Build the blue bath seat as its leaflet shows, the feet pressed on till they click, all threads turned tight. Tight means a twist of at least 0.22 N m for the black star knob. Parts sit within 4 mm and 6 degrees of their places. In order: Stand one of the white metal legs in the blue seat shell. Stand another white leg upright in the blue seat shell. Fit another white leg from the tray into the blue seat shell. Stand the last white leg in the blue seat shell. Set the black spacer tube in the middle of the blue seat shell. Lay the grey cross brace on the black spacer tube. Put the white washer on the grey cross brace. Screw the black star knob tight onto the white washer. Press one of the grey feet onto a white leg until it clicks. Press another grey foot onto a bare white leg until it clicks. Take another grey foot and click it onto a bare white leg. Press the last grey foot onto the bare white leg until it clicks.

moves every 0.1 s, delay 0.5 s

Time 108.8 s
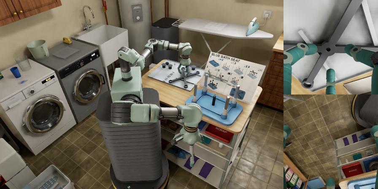C539 R539707402500600500501500600142t500418647i571541647m429541647e469634395 L575758642500600500559500581056t500536647i531482647m469482647e506691653

L499516500500501500500
L499509500
hold
L499500499500500500500
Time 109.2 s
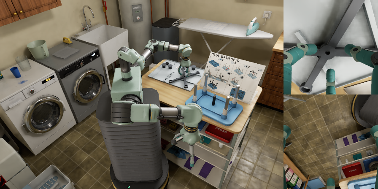C539 R539707402500600500501500600142t500418647i571541647m429541647e469634395 L575762642500600500559500581056t500536647i531482647m469482647e506693653

L499499499
hold
hold
Lt500491500i492504500m507504500
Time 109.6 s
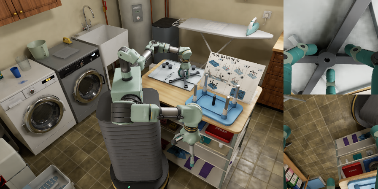C539 R539707402500600500501500600142t500418647i571541647m429541647e469634395 L575768642500600500559500580056t500536647i531482647m469482647e507695653

Lt500488500i489506500m510506500
Lt500488500i489506500m510506500
Lt500497499i497502499m503502499
Lt500492497i488507495m511506495
Lt500485493i479511489m521511489
Lt500481491i474514485m525514486
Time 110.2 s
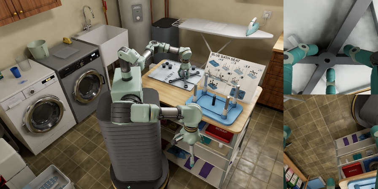C539 R539707402500600500501500600142t500418647i571541647m429541647e469634395 L575768642499600500559500581043t500529647i526485647m474485647e507695652

L499498500
L499493500m524512487
L499483500i476512486
L500473499
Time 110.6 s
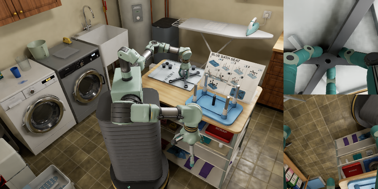C539 R539707402500600500501500600142t500418647i571541647m429541647e469634395 L575768642499600500559500581033t500523646i522488646m478488646e507695652

L500467497500499500500
L501461492500496500500t500483492i474513485m526512485
L504454485500493500500t500481491i472514483m528514484
L506447478500491500500
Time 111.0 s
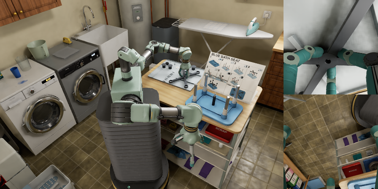C539 R539707402500600500501500600142t500418647i571541647m429541647e469634395 L575767642499600500559500580030t500521645i521489646m479489646e507695653

L508441473500489500500
L509438470500487500500t500482491
L510437467500486500500
L511438464500485500500
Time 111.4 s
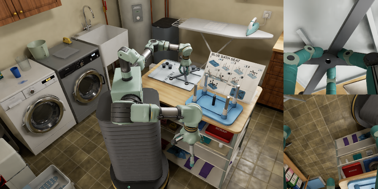C539 R539707402500600500501500600142t500418647i571541647m429541647e469634395 L576756640500600500557500582030t500521645i521489646m479489646e507691652

L512440461500484500500
L513443457500482500500m528513483
L515447454500481500500
L516452450500479500500
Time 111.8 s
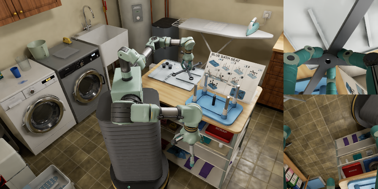C539 R539707402500600500501500600142t500418647i571541647m429541647e469634395 L579739633500600500547500588030t500521645i521489646m479489646e510685650

L517458446500478500500
L518465442499477500500
L519472440499476500500
L520481439500476500500
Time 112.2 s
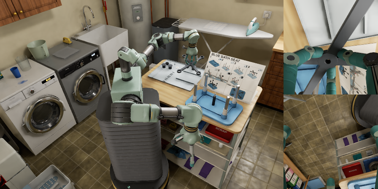C539 R539707402500600500501500600142t500418647i571541647m429541647e469634395 L584721620500600500530500595030t500521645i521489646m479489646e517676644

L520489438500475500500
L520497438500475500500
L520503438499475500500i471513483m529512483
L520508439499475500500
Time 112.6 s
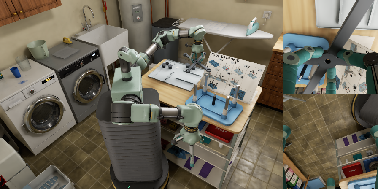C539 R539707402500600500501500600142t500418647i571541647m429541647e469634395 L590708603500600500506500600030t500521645i521489646m479489645e526667633

L519512439500475499500
L519515440500475499500
L519518441500475499500
L518518445499476500500
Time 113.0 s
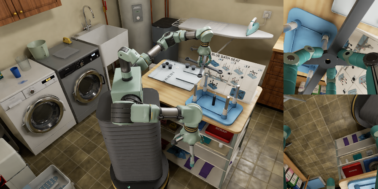C539 R539707402500600500501500600142t500418647i571541647m429541647e469634395 L598705581499600500475500597030t500521645i521489646m479488645e540665615

L516517449499478500500
L513515458500481500500
L509510469500486499500
L505507480500490499500
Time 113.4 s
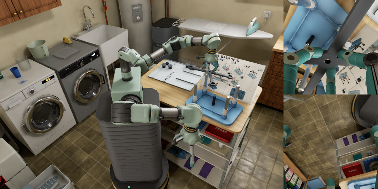C539 R539707402500600500501500600142t500418647i571541647m429541647e469634395 L605709564500600500452500588030t500521645i521488646m479488645e547667604

L502503489
L501501495
hold
L499499500500499500500
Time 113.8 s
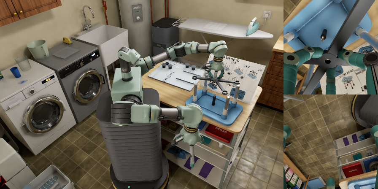C539 R539707401500600500501500600142t500418647i571541647m429541647e469634395 L611715547499600500433500574030t500521645i521488646m479488645e553672587

hold
hold
hold
hold
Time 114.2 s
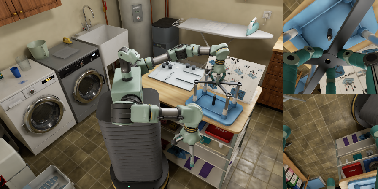C539 R539707402500600500501500600142t500418647i571541647m429541647e469634396 L612716543500600500428500569030t500521645i521488646m479488645e554673581

hold
L498498503t500483492i470512482m529512483
L497499503
hold
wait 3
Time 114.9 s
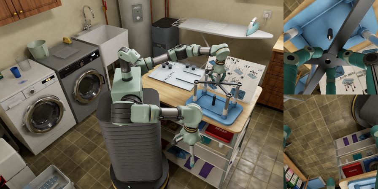C539 R539707401500600500501500600142t500418647i571541647m429541647e469634395 L612716543500600500427500569030t500521645i521488646m479488645e554673581

L498504501498500499500
L497508502
L497511502498501499500
L497509502
L498508501
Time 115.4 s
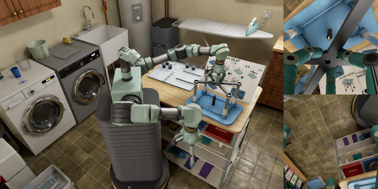C539 R539707402500600500501500600142t500418647i571541647m429541647e469634395 L612717544500600500427500569030t500521645i521488646m479488645e554673582

L498507501
L498505501
Li470513482m530511483
hold
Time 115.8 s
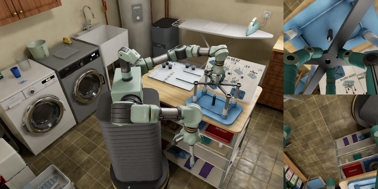C539 R539707402500600500501500600142t500418647i571541647m429541647e469634395 L612719544501600498428502569030t500521645i521488646m479488645e554675584

hold
hold
L498508501
L498519501
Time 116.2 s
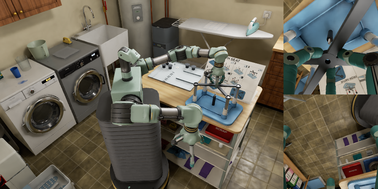C539 R539707401500600500501500600142t500418647i571541647m429541647e469634395 L611722544501600498428502569030t500521645i521488646m479488646e555677585

L498529501
L499533501
L499534501t500484493
L499535501
L498533501
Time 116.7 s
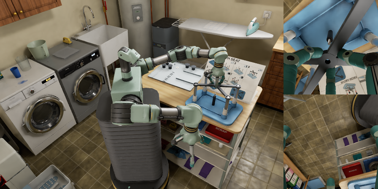C539 R539707401500600500501500600142t500418647i571541647m429541647e469634395 L611724544501600498428502569030t500520645i521488646m479488646e555679586

L498531501
L498524501
L498517501
L499508501
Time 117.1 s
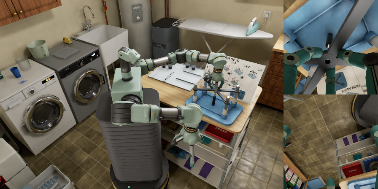C539 R539707402500600500501500600142t500418647i571541647m429541647e469634395 L612736544501600498428502569030t500521645i521488646m479488646e556687588

hold
hold
L498499501
hold
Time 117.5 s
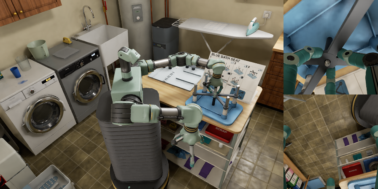C539 R539707402500600500501500600142t500418647i571541647m429541647e469634395 L611745544501600498428502569030t500521645i521488646m479488646e556693589

hold
Lt500492497i484507493m516506493
Lt500501500i499500500m501500500
Lt500502500i501499500m499499500
Lt500503500i502499500m498499500
Lt500503500i502499500m498498500
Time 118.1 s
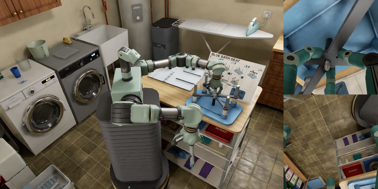C539 R539707402500600500501500600142t500418647i571541647m429541647e469634395 L611746544501600498428502569030t500521645i521488646m479488646e556694589

Lt500508500i505497500m495497500
Lt500510501i505497500m494496500
L499499501t500507501m496498500
Lm499499501
hold
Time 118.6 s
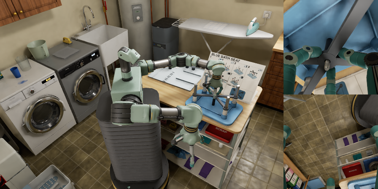C539 R539707402500600500501500600142t500418647i571541647m429541647e469634395 L611746544501600498428502569036t500524645i523486646m476487646e556694589

L499492501
L498481501
L498468503
L496460508
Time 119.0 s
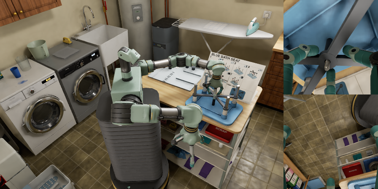C539 R539707401500600500501500600142t500418647i571541647m429541647e469634395 L611746544501600498428502569050t500533646i528484646m471483647e556694589

L493455519500499500500
L489453534500498500500
L485454547500497500500
L483456555500497500500
L481460560500496500500
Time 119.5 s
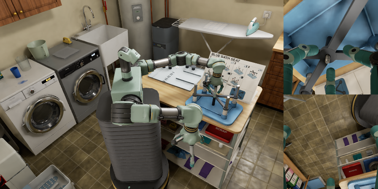C539 R539707401500600500501500600142t500418647i571541647m429541647e469634395 L611740544501600498428502569050t500533646i528483647m471483647e556691589

L479466563
L478473567500496501500
L478480569500497501500
L478487571500496501500
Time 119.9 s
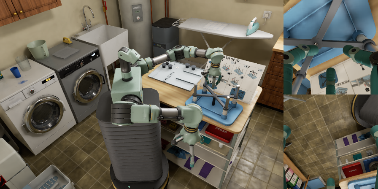C539 R539707401500600500501500600142t500418647i571541647m429541647e469634395 L608726554501600498427502568050t500533646i528483647m471483647e553682596

L477493572
L477499572500496500500
L477504571
L478509571501496500500
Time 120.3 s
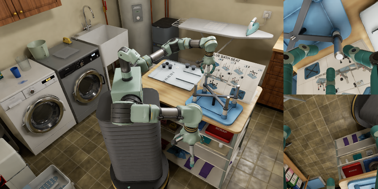C539 R539707402500600500501500600142t500418647i571541647m429541647e469634395 L602715574501600498424502565050t500533646i528483647m471483647e545675611

L478513570
L478517570501497501500
L478520568500497500500
L478522568500496500500
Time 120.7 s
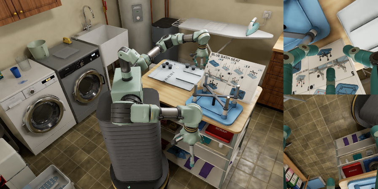C539 R539707402500600500501500600142t500418647i571541647m429541647e469634395 L594713597501600498421502562050t500533646i528483647m471483647e534673627

L479525567
L479527566501496500500
L479529565
L479530564501496500500
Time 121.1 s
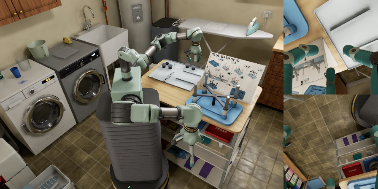C539 R539707402500600500501500600142t500418647i571541647m429541647e469634395 L587718619501600498419502559050t500533646i528483647m471483647e523676639

L480532563501496500500
L480534562501496500500
L480536562501496500500
L480537561501496500500
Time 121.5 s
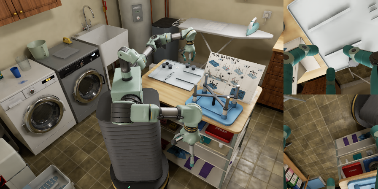C539 R538707402500600500501500600142t500418647i571541647m429541647e469634395 L580726641501600498417502556050t500533646i528483647m471483647e512682648

L481538560501496500500
L482538556501495500500
L483536551501495500500
L486531541501495500500
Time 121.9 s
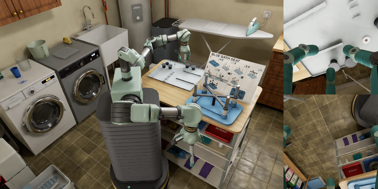C539 R539707402500600500501500600142t500418647i571541647m429541647e469634395 L574737661501600499415501553050t500533646i528483647m471483647e505687653

L489522529501496500500
L493513517501497500500
L496505508
L498501503
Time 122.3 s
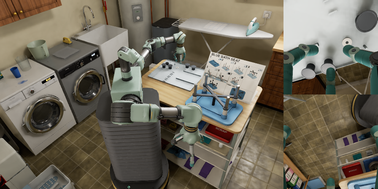C539 R539707402500600500501500600142t500418647i571541647m429541647e469634395 L568750680500600499413501548050t500533646i528483647m471483647e502692655

hold
hold
hold
hold
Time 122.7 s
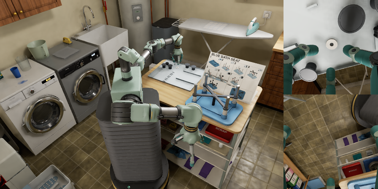C539 R539707402500600500501500600142t500418647i571541647m429541647e469634395 L565758690500600500410500545050t500533646i528483647m471483647e504696654

hold
L500498497
L500498496
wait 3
L498506500t500496500i497502500m503502499
L497516500t500495499i493504498m508505497
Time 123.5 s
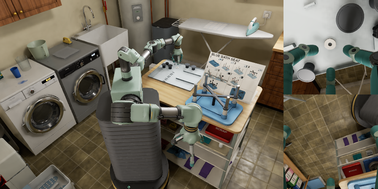C539 R539707402500600500501500600142t500418647i571541647m429541647e469634395 L565758690500600500410500544050t500533646i528483647m471483647e504696654

L497525500t500497500i498501500m503502500
L498528500t500494498i492505497m508505497
L498525500t500486495i483510493m516509493
L499520499t500501501i502499501m498499501
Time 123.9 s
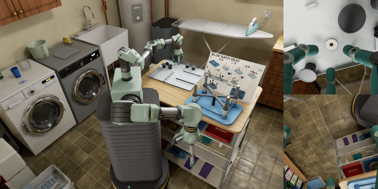C539 R539707402500600500501500600142t500418647i571541647m429541647e469634395 L565758690500600500410500544050t500533646i528483647m471483647e504696654

L499512499
Lm490494504
hold
hold
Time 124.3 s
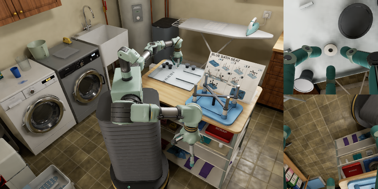C539 R539707402500600500501500600142t500418647i571541647m429541647e469634395 L564767690500600500410500544027t500523644i518490643m482490643e504700654

hold
Lt500491500i493504500m507504500
Lt500488500i490506500m510506500
Lt500488500i490506500m510506500
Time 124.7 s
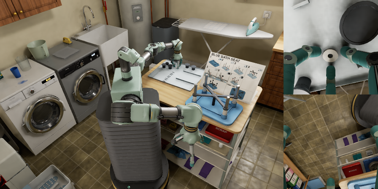C539 R539707402500600500501500600142t500418647i571541647m429541647e469634395 L564770690500600500410500544040t500528647i524486646m476486646e504702654

Lt500494500i496503500m504502500
Lt500499500i499500500m502501500
Lt500497498i496502498m504502498
Lt500495497i493504496m507504496
Lt500494498i492504497m507504497
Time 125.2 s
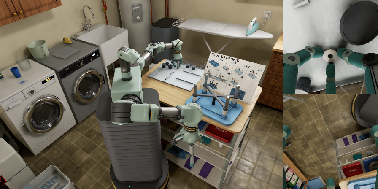C539 R539707402500600500501500600142t500418647i571541647m429541647e469634395 L564770690500600500410500544025t500519647i518489647m482490647e504702654

L499493499t500495499i492504497m507504497
L499484499t500495498i491504496m508504496
L501475494t500494497i490505495m510505495
L503470485
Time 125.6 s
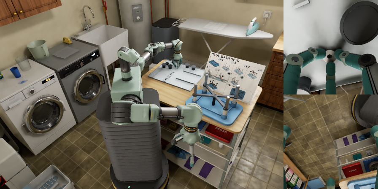C539 R539707402500600500501500600142t500418647i571541647m429541647e469634395 L564770690500600500410500544016t500514645i515492646m486492646e504702654

L507469471t500493497
L511469457
L515469446
L518467440
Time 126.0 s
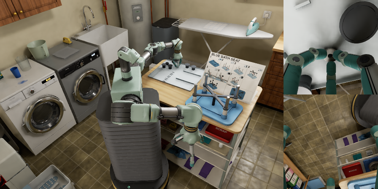C539 R539707402500600500501500600142t500418647i571541647m429541647e470634395 L565767690500600500410500544015t500513646i515492646m486493646e504700654

L518465438
L518463437
L518461438
L517460439e521481488
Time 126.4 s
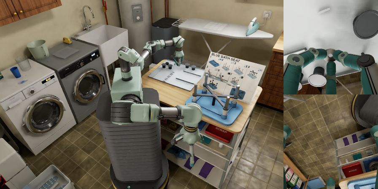C539 R538707402500600500501500600142t500418647i571541647m429541647e469634395 L568757678500600500410500544015t500513646i515492646m486493646e501696655

L517460439
L517460439
L517461439
L518461439
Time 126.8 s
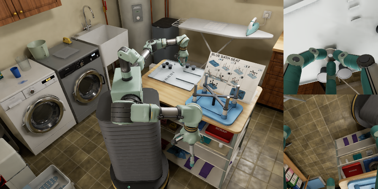C539 R539707402500600500501500600142t500418647i571541647m429541647e470634395 L574748661500600500410500544015t500513646i515492646m486493646e503694654

L518462439
L518463438
L518465437
L518467436
